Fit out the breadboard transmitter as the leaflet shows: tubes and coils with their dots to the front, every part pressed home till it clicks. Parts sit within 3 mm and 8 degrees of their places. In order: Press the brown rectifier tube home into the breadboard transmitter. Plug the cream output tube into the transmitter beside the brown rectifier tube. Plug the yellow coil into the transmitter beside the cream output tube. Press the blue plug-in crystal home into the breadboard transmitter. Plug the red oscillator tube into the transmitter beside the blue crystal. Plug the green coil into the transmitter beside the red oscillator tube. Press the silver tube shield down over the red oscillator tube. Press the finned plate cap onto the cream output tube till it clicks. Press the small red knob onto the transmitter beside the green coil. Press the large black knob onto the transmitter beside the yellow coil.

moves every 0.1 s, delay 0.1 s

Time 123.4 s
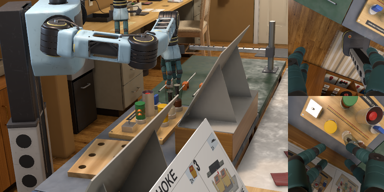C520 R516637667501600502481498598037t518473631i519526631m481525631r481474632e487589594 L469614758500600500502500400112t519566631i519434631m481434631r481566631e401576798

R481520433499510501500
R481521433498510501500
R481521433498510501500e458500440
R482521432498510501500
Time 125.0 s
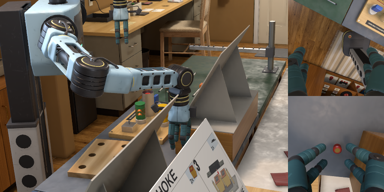C520 R523665592499600501528500596036t518474631i519526631m481525631r481474632e458592557 L469614758500600500502500400112t519566631i519434631m481434631r481566631e400576798

R519521499499503498500
R508514501
hold
hold
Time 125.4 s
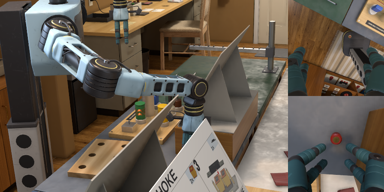C520 R530672591500600500532500595036t518474631i519526631m481525631r481474632e462594560 L469614758500600500502500400112t519566631i519434631m481434631r481566631e400576798

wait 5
R498499501
hold
hold
R496505502
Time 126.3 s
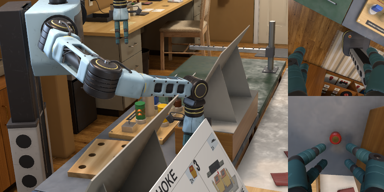C520 R531672591500600500532500595036t518474631i519526631m481525631r481474632e462594560 L469614758500600500502500400112t519566631i519434631m481434631r481566631e400576798

R494511502
R493519502
R494522502
R495520501
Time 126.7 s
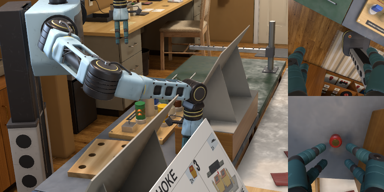C520 R529677591500600500532500595036t518474631i519526631m481525631r481474632e461596561 L469614758500600500502500400112t519566631i519434631m481434631r481566631e400576798

R497516501
R498509501
R498505502
hold
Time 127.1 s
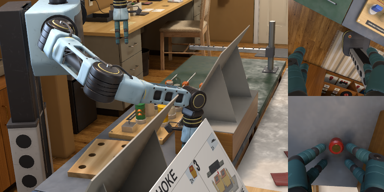C520 R529681591500600500532500595036t518474631i519526631m481525631r481474632e462598562 L469614758500600500502500400112t519566631i519434631m481434631r481566631e400576798

hold
hold
Rt500506500i500494500m500493499r500507499
Rt500512500i500488500m500489499r500511499
Ri500489500m500494500r500508500
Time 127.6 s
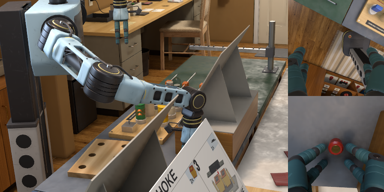C520 R529681591500600500532500595027t518478631i519522631m481521631r481478631e462598562 L469614758500600500502500400112t519566631i519434631m481434631r481566631e400576798

Rt500505500i500495500m500495500r500505500
Rt500502499i500497499m500499500r500501500
Rt500507497i500487495m500490496r500509496
Rt500513494i500478491m500482492r500518492
Rt500517493i500473488m500478490r500522490
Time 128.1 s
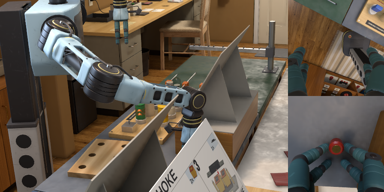C520 R529681591500600500532500595022t518481631i519520631m481514630r481486630e462598562 L469614758500600500502500400112t519566631i519434631m481434631r481566631e400576798

R498498501m500484492r500516492
R498491501m500489495r500511495
R498482501
R498467502
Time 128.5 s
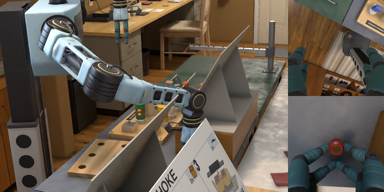C520 R529680591500600500532500595021t518483630i519519631m481505626r481494627e461597561 L469614758500600500502500400112t519566631i519434631m481434631r481566631e400576798

R498453501
R498440501
R498432501
R498427502
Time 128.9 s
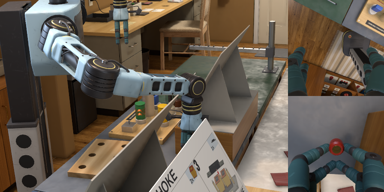C520 R529665591501600500532500595021t518483630i519519631m481505627r481494627e459591558 L469614758500600500502500400112t519566631i519434631m481434631r481566631e400576798

R498425501
R498425502
R497425503
R494428509500497501500e511480505
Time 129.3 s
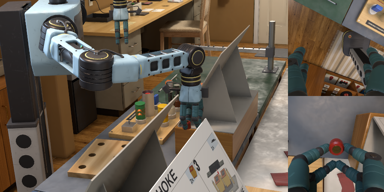C520 R529641591501600500532500595021t518483630i519519631m481505627r481494627e458585556 L469614758500600500502500400112t519566631i519434631m481434631r481566631e400576798

R489435516500493501500
R481452527500488501500
R473473538500483501500
R467497547500479501500
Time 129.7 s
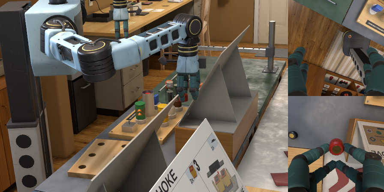C520 R525622596501600500524500597021t518483630i519519631m481505627r481494627e459580557 L469614758500600500502500400112t519566631i519434631m481434631r481566631e400576798

R463516552500477501500
R462529555500476501500
R461536555500475501500
R461539556500475501500
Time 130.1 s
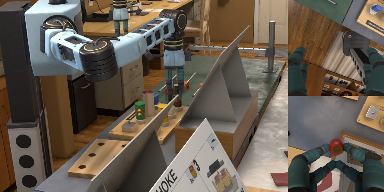C520 R514626612501600499499501600021t518483630i519519631m481505627r481494627e462582558 L469614758500600500502500400112t519566631i519434631m481434631r481566631e400576798

R460540555501475501500
R460540556501475501500e517516516
R460540555501475500500
R461540555501475500500
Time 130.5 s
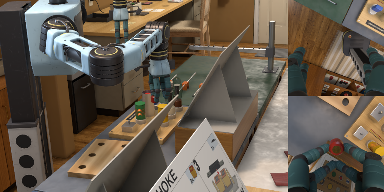C520 R502638629500600499472501596021t518483630i519519631m481505627r481494627e468588564 L469614758500600500502500400112t519566631i519434631m481434631r481566631e400576798

R461540555501476500500
R461540555501476501500
R461539555500476501500
R464537551500477500500
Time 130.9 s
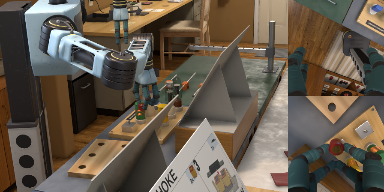C520 R491651646500600500447500585021t518483630i519519631m481505627r481494627e476596575 L469614758500600500502500400112t519566631i519434631m481434631r481566631e400576798

R467533545500480500500
R474526535501484500500i500473487
R481518525501489500500
R489511515
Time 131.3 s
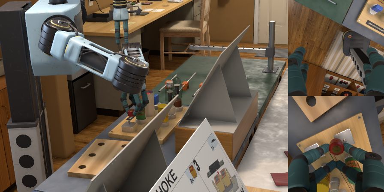C520 R481661659500600499430501572020t518482630i519519631m481505627r481494627e480602587 L469614758500600500502500400112t519566631i519434631m481434631r481566631e401576798

hold
hold
R498501502
hold
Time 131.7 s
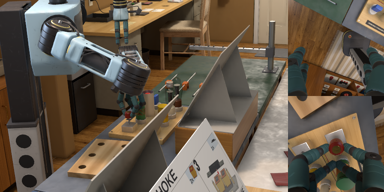C520 R479663661500600500428500569020t518482630i519519631m481505627r481494627e480603588 L469614758500600500502500400112t519566631i519434631m481434631r481566631e401576798

hold
R499506501501500500500
R499510501502500499500
R499514501
R498513501e495498488
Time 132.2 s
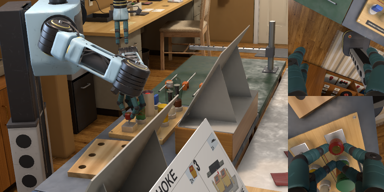C520 R479665661501600502428499569020t518482630i519519631m481505627r481494627e480604587 L469614758500600500502500400112t519566631i519434631m481434631r481566631e401576798

R499509501501500500500
hold
hold
hold
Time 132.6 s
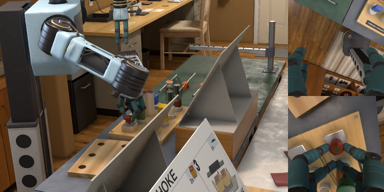C520 R479667661501600503428499569020t518482630i519519631m481505627r481494627e479604587 L469614758500600500502500400112t519566631i519434631m481434631r481566631e400576798

R498501502
hold
R498502502t500524489i500462477m500478485r500522485
R498504501t500532481i500452463m500468473r500532473
R498507501t500533481i500452462m500467472r500533472
R499508501i500452462
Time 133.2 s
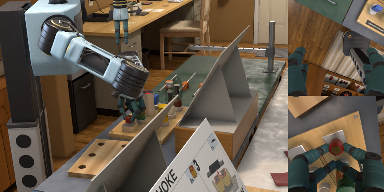C520 R479668661501600503428499569019t518483630i519518631m481504626r481495626e479605587 L469614758500600500502500400112t519566631i519434631m481434631r481566631e400576798

R499509501
R499510502
R498512501
R498515501
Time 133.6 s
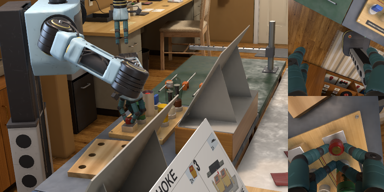C520 R479669662501600503428499569019t518483630i519518630m481504626r481495626e479605587 L469614758500600500502500400112t519566631i519434631m481434631r481566631e400575798

R498515501t501533480i500453463
hold
hold
R498513501
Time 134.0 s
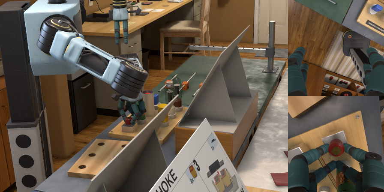C520 R479670662500600502428499569018t519484629i519518630m481504626r481495626e479606588 L469614758500600500502500400112t519566631i519434631m481434631r481566631e401575798

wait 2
R497507501
R497502501
R498499501
R498497501
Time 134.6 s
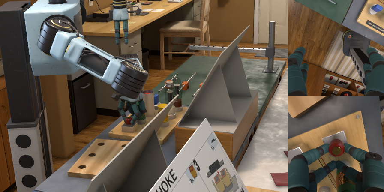C520 R479670662500600502428499569018t519484629i519518630m481504626r481495626e479606587 L469614758500600500502500400112t519566631i519434631m481434631r481566631e401576799

R497497501
hold
hold
hold
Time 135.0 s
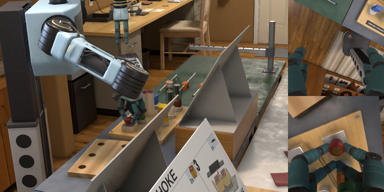C520 R479670662501600503428498569018t519484629i519519630m481504626r481495626e479606587 L469614758500600500502500400112t519566631i519434631m481434631r481566631e400576798

R498500501t500518492i500471486m500482488r500519488
R498502501t500501500i500501500m500501500r500501500
Rt500498500i500502500m500502500r500498500
R498501501t500496500i500504500m500504500r500496500
R498494502t500489501i500509500m500515502r500485502
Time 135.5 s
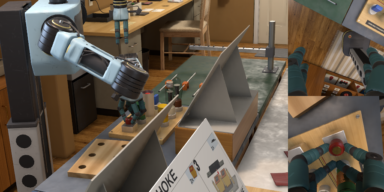C520 R479670661501600503428498569024t519481630i519521631m481507627r481493627e479606587 L469614758500600500502500400112t519566631i519434631m481434631r481566631e400576798

R498486501t500487501i500511500m500517503r500482503
R500479495499502500500t500491501i500506500m500517503r500483503
R503477486499504500500t500498501m500512503r500488503
R508481470499508500500
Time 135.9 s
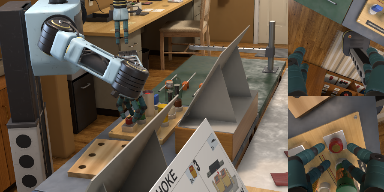C520 R479665661501600503428499570044t519470630i519530631m481523630r481477630e479603585 L469614758500600500502500400112t519566631i519434631m481434631r481566631e400576798

R513488455499512500500m500504501r500496501
R516496442499516500500
R518501435499518500500
R518505433499519501500m500501500r500499500e452477444
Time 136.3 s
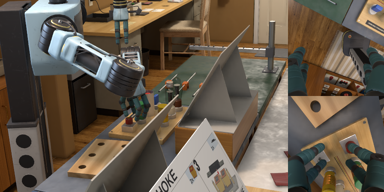C520 R484661646501600502438499579042t519471631i519530631m481528631r481472631e470598569 L469614758500600500502500400112t519566631i519434631m481434631r481566631e400576798

R518507432499520501500
R519508432499520500500
R519508431499520500500
R519508431499519500500
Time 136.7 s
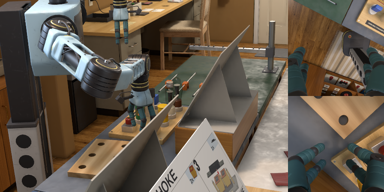C520 R491663624500600502457498590042t519471631i519530631m481529631r481471631e455592555 L469614758500600500502500400112t519566631i519434631m481434631r481566631e400576798

R519508430499519500500
R518508431499519500500
R518508431498519500500
R519508431498519500500
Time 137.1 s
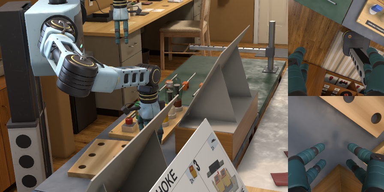C520 R497665601500600502477498597042t519471631i519530631m481529631r481471631e442587549 L469614758500600500502500400112t519566631i519434631m481434631r481566631e400576798

R519508431498520500500
R519508431499520500500
R518507431499520500500
R518507431499519500500
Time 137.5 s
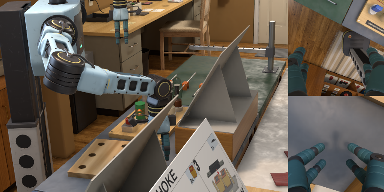C520 R504668578500600501499499600042t519471631i519530631m481529631r481471631e437585548 L469614758500600500502500400112t519566631i519434631m481434631r481566631e400576798

R518507431499519500500
R518507432499519500500
R518507433499519500500
R516506438498518500500e527510509
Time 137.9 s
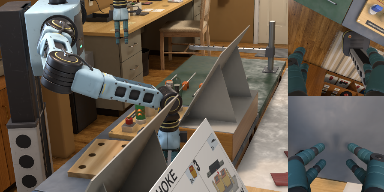C520 R511670556499600501520499598042t519471631i519530631m481529631r481471631e438585548 L469614758500600500502500400112t519566631i519434631m481434631r481566631e400576798

R514506446498516500500e529510511
R510504459498512499500
R507503472499508499500
R503501486499505499500
